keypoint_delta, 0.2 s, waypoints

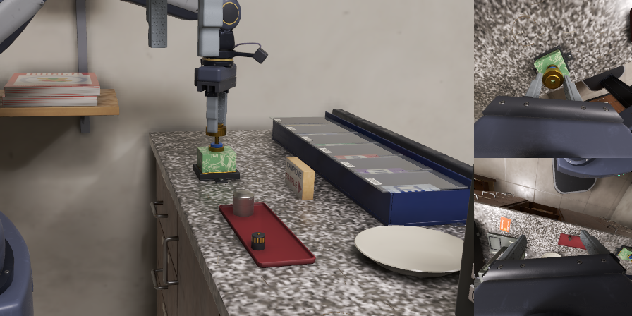R -59 39 659, 0 100 0, -52 0 85, 110. L -35 241 1224, 0 100 0, -30 0 -95, 42. Camera 348, 1 25 97, 100 -3 0

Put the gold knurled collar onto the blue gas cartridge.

R500500500500500500500500500 L500513501503500509497500490
